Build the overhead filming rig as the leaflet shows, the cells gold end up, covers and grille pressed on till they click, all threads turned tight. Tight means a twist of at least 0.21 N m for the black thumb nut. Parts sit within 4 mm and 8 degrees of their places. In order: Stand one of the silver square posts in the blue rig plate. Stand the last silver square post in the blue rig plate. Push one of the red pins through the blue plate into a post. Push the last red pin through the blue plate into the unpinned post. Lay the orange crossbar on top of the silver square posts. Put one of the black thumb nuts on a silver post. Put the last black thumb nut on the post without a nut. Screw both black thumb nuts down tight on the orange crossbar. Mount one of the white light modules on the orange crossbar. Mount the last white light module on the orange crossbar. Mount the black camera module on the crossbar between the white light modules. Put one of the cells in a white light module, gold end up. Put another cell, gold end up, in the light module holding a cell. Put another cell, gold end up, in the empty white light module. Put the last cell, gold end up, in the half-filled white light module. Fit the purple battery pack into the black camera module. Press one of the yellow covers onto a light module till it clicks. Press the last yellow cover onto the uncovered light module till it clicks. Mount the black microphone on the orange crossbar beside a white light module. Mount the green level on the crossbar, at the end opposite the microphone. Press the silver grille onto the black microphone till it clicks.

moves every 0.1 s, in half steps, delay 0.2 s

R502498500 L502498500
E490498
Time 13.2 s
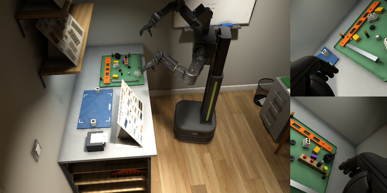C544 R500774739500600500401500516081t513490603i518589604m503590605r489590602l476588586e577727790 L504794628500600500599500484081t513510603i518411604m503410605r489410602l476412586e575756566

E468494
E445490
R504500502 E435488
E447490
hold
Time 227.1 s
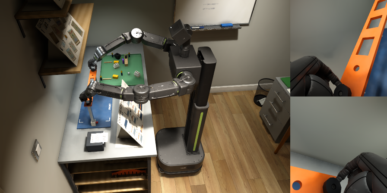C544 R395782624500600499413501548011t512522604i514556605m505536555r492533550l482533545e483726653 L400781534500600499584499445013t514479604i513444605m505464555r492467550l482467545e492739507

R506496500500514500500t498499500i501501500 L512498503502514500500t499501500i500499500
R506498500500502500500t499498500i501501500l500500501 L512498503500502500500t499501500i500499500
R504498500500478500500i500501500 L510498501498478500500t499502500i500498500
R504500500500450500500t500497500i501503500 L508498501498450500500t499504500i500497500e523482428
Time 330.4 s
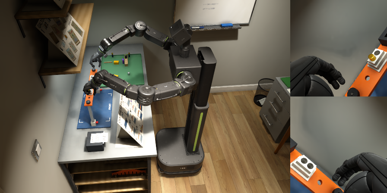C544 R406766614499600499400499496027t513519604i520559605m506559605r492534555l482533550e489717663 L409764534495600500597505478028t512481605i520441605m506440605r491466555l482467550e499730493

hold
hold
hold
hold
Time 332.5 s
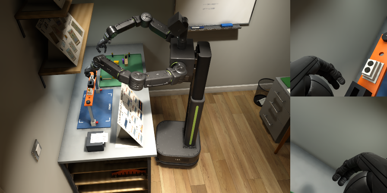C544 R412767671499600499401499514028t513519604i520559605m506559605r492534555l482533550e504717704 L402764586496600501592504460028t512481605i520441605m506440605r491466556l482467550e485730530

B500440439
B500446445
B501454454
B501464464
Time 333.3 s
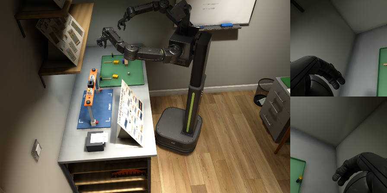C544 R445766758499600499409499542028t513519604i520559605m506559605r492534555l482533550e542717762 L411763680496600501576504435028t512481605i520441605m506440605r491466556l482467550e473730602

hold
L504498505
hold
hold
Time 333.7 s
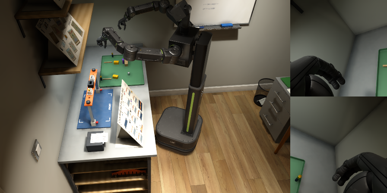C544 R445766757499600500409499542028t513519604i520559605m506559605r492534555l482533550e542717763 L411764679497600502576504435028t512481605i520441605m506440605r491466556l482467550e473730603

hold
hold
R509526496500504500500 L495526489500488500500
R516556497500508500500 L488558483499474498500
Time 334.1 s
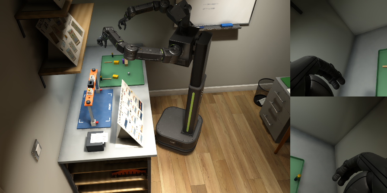C544 R446766759499600500409499543028t513519604i520559605m506559605r492534555l482533550e542717763 L411763681496600502576504435028t512481605i520441605m506440605r491466556l482467550e473730603

R525590498500512500500 L480594474499458498500
R529612496500516500500e493530510 L472616467499448498500
R534628493500518500500 L467630460501440497500
R536634493499520498500e488556512 L465636456501436497500
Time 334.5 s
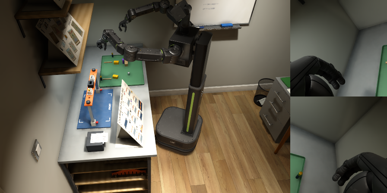C544 R447773758499600500411499546028t513519604i520559605m506559605r492534555l482533550e543719764 L409770678497600501582503444028t512481605i520441605m506440605r491466556l482467550e473732602

R537638494499520498500e486568513 L465640456499436498500e491552535
R535638495500520500500 L466640458499438498500e491556543
R531632495500516500500 L470638463499442498500
R526624495500514500500e484580503 L475632469499448498500
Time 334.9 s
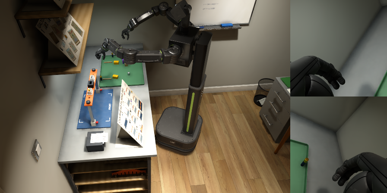C544 R452794757500600500416500555028t513519604i520559605m506559605r492534555l482533550e542726766 L403792672499600501597501474028t512481605i520441605m506440605r491466556l482467550e472740604

R520608495500510500500e485580500 L483618477498460501500
R514592496500508500500 L491602484498472501500
R508572499 L496578491498484501500
R505552498 L500558496
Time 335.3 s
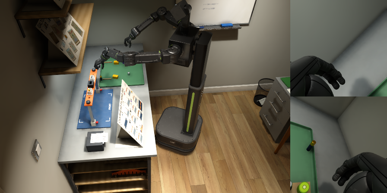C544 R456814757500600500421500562028t513519604i520559605m506559605r492534555l482533550e540737767 L398813666501600500600499503028t512481605i520441605m506440605r491466556l482467550e471749611

R504530500 L504534498
R504514498 L504518498501498502500
L504504498
R502500499
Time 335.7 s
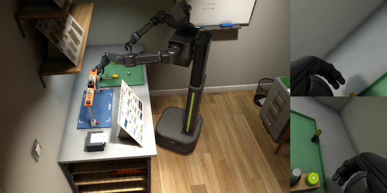C544 R457824756500600500422500563028t513519604i520559605m506559605r492534555l482533550e538744766 L398824665501600500600499510028t512481605i520441605m506440605r491466556l482467550e472756615

L504498498500500500500
hold
hold
hold
R503510501 L503508501
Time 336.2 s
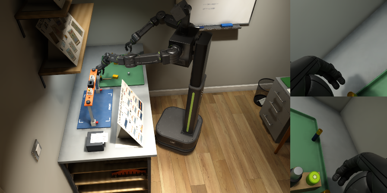C544 R457825756500600500422500563028t513519604i520559605m506559605r492534555l482533550e538745766 L398825665500600500599500510028t512481605i520441605m506440605r491466556l482467550e472756615

R504520500502500499500 L503518501
R504530500 L503528501
R503532501t500503500i500498500m500498500 L503532501t500497500i500503500m500503500
R503528501t500506500i500496500m500496500 L503526501t500495500i500505500m500505500
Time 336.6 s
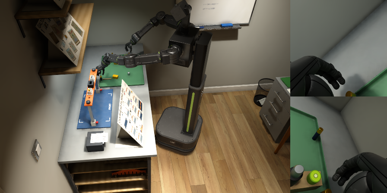C544 R457827757500600500422500563028t513519604i520559605m506559605r492534555l482533550e538746766 L398827666500600500599500510028t512481605i520441605m506440605r491466556l482467550e472757616

R503522501i500496500m500496500 L503520501t500495500i500505500m500505500
Rt500505500i500496500m500496500 L502512499t500495500i500506500m500505500
R502506499t500504500i500496500m500496500 L504506498t500496500i500506500m500505500
R504504498t500504500i500496500m500496500 L504504498t500496500i500506500m500505500e501500513
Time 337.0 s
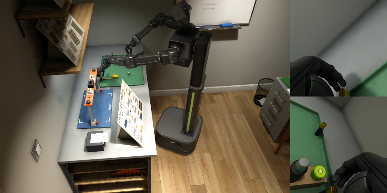C544 R457832757500600500422500563019t513524604i520555605m506555605r492534555l482533550e537749765 L398831666500600500599500510018t513476605i520446605m506445605r491466556l482467550e472760618

Rt500504500i500496500m500496500 Lt500495500i500506500m500506500
Rt500504500i500495500m500496500 Lt500495500i500506500m500506500
R502500499t500501500i500495500m500495500 Lt500497499i499502499m500502499
Rt500502499i500499500m500499500 Lt501491497i499503498m499503498r500500499l500500498
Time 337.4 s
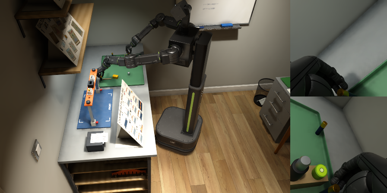C544 R457832757500600501422500563010t513528605i520551605m506551605r492534555l482533550e537749765 L398832666500600500599500510008t513472605i520452606m506451606r491466556l482467550e472760619

Rt500508498i499498499m500498499r500500499l501500499 Lt501486494i498505497m499505496r500500497l501500498
Rt501514495i499496498m499497498r500500497l501500498 Lt501486495m499506497l501500498
Rt501515495i499495498m499495497 Li498507498m500508497r500500498l501499498
Ri499493498m499493497l501500498 Lr500500498l501500498
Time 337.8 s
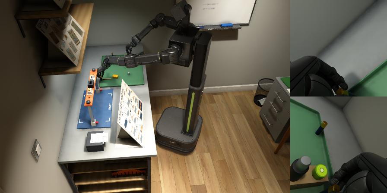C544 R457832757500600501422500563008t513529605i520549605m506550605r492534555l482533550e537749765 L398832666500600500599500510006t513470604i520453605m505451605r492466554l482467549e472760619

Rt501512496r500500498l501500498 Lr500500498l500500498
Rr500500498 L504496500t501487496i499507497r500500498l500500498
Rr500500498l500500498
Lr500500498l500500498
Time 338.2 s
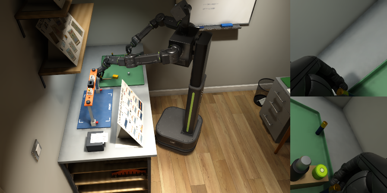C544 R457832757500600501422500563006t513531604i520549605m504550605r492533552l483533547e537750765 L398832666500600500599500510006t513471604i520453606m505451606r492467551l482467546e472760619

Rr500500498l500500498
hold
Lr500499498l500499499
Ri498494497r500501499l500501498
R504490498 L502490499
R504474498 L502474499
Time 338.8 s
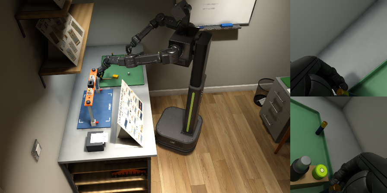C544 R457832757500600501422500563006t513531604i520548605m504549605r492533549l482533545e537750765 L398832666500600500599500510006t513471604i520454605m506451606r492466549l482467544e472760619

R511454495r499501499l500501499e507470510 L504454500500502500500
R524436489500498500500 L510434502500506500500
R539416478500494500500 L519414509500512500500
R550396469500490500500e542428530 L531394519500520500500
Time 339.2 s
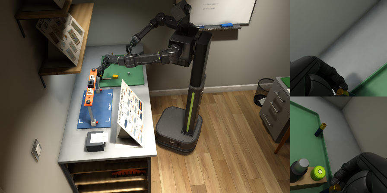C544 R457830757500600501422500563006t513531604i519549605m504549605r492534548l482534543e538748766 L397829666500600500599500510006t513471604i520454605m506451606r492466548l482466543e472758618

R551378457500482500500r500501499 L544380529500524500500
R544368452500476500500e532442517 L554374537500528500500m499508496r500499499l500499499e500430465
R525366447499468498500e536426512 L561372543500532500500e504430474
R498368452499462498500e523428498 L565374548499534498500
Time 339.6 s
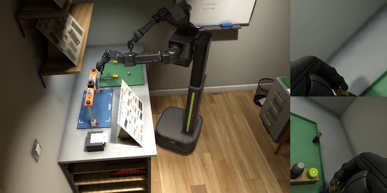C544 R463815753499600501420499559006t513531604i519549605m504549605r491535547l482535543e544737770 L401815669500600500600500502006t513471604i520454605m506451606r492466548l482466543e471750611

R475380463499462498500 L565376548499534498500
R458396475500468500500 L566376549499534498500
R455418487500474500500 L566380549499534498500
R460438494500482500500 L565382548501534497500
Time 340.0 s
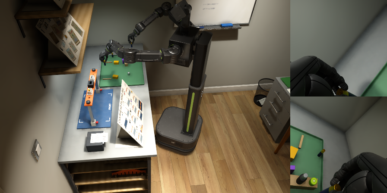C544 R465794745500600501410499544006t513531604i519549605m504549605r491536547l482535542e548726772 L410795676499600500599501484006t513471604i520454605m505451605r492465547l482465542e472739606

R473458499500488500500 L559392544500530500500e509452505
R485476500 L551404536500526500500e509454509
L542422530500522500500
L534438522499518498500
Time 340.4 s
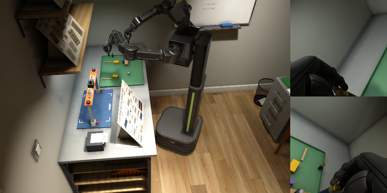C544 R458783744500600501405500532006t513531604i519549605m504549605r491536547l482535542e547722769 L420777683500600500594500467005t513471604i520454605m505451605r492465547l482465542e473731605

L522458514
R502498499t500512496 L514474507
L508488503502502499500
hold
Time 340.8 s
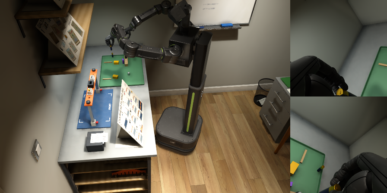C544 R457782744500600501405500531006t513531604i519549605m504549605r491536547l482535542e547722769 L426766688500600499590500457006t513471604i520454605m505451605r492465547l482465542e474726606

hold
hold
hold
hold
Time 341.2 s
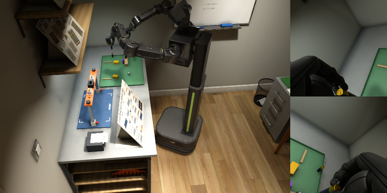C544 R457782744500600501405500532006t512530604i519549605m504549605r491536547l482535542e547722769 L426764688500600500590500456006t513471604i520454605m505451605r492465547l482465542e474725606

L502500499
Ri499494498m501492496
L502500499
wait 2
B500503503
B500511513
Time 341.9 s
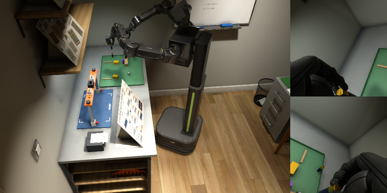C544 R457782744500600501405500532006t512530604i520548605m506550605r491536547l482535542e547722769 L426764688500600500590500456006t513471604i520454605m505451605r492465547l482465542e474725606

B499523527
R499498487500500500500 B497536541
R498496484 B496547552
B496555561
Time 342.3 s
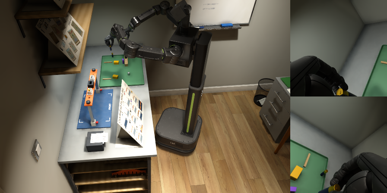C544 R453782737500600500404500528006t512530604i520548605m506550605r491536547l482535542e541722763 L424764680500600499591500460006t513471604i520454605m505451605r492465547l482465542e474725598

B495560568
Lt500487495i499505498r499499500 B494562571
B494562571
B494559567
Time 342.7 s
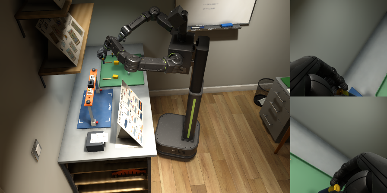C544 R433782690500600500401500511006t512530604i520548605m506550605r491536547l482535542e516722733 L415765629500600500597500476006t513471604i520454605m505451605r492465547l482465542e479725559

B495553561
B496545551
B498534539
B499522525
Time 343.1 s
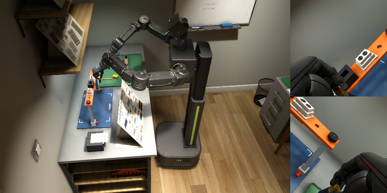C544 R423782636500600501400500492006t512530604i520548605m506550605r491536547l482535542e496722695 L416765572500600501600500495005t512471604i520454605m505451605r491464547l481465542e493725517

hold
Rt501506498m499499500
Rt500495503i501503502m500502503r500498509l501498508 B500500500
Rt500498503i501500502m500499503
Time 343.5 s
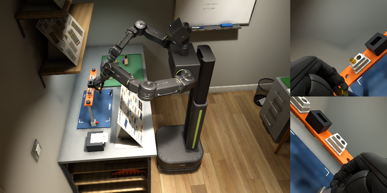C544 R422782613500600501401500484000t512537602i519545604m506544602r491536547l482535542e489722678 L420765549500600501600500503005t512471604i520454605m505451605r491464547l481465542e501725500

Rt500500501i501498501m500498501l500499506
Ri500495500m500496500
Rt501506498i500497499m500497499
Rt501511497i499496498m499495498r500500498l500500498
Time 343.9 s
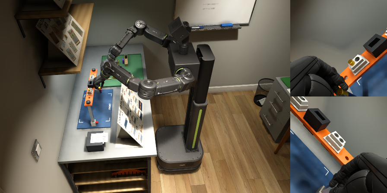C544 R421782614500600500401500484000t512535605i520545606m505544606r491534555l482533550e489722678 L420765550500600500600500503005t512471604i520454605m505451605r491464547l481465542e501725500

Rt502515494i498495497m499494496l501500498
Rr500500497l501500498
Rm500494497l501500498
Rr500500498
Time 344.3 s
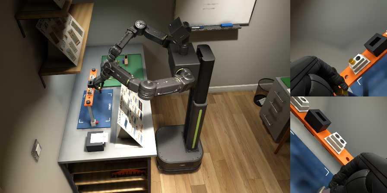C544 R421782614500600500401500484000t513538604i520544605m505543605r491534554l482533549e489722678 L420765550500600500600500503005t512471604i520454605m505451605r491464547l481465542e501725500

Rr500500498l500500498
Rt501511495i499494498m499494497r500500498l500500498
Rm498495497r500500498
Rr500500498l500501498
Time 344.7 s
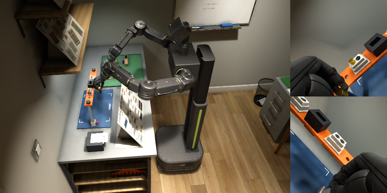C544 R422782613500600500401500484000t513539604i519544605m506543605r492534551l482533546e489722678 L420765550500600500600500503005t512471604i520454605m505451605r491464547l481465542e501725500

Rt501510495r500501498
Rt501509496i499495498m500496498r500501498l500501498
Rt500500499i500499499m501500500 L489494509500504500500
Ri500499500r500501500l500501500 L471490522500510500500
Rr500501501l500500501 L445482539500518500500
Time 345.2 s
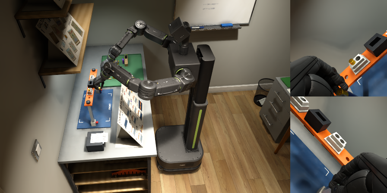C544 R422782614500600500401500484000t512540603i520544605m503542605r492534548l482534544e489722678 L420765550500600500600500503005t512471604i520454605m505451605r491464547l481465542e501725500

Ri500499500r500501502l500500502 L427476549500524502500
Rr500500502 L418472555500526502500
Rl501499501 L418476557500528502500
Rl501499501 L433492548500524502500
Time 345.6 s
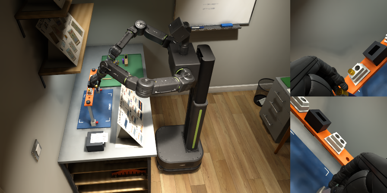C544 R422782613500600500401500484000t512537603i520544606m504543605r492535549l482534544e489722678 L413762554501600500600499495005t512471604i520454605m505451605r491464547l481465542e496726507

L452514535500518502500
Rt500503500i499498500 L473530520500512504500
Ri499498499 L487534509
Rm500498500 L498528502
